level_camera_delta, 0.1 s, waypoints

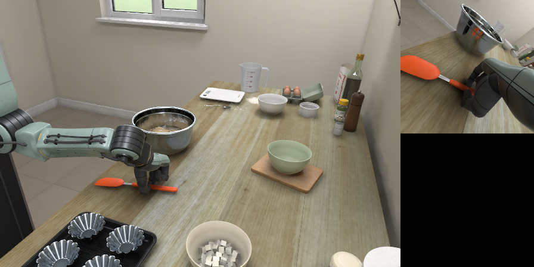R -141 575 737, 0 100 0, 33 0 94, 0, tips 21 42 127, 26 68 130, 8 52 77, -13 50 69. Camera 1355, 1 46 89, 100 -2 0

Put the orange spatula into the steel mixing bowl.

R501465503500500500501t503515492i502483489m500502499r499502499
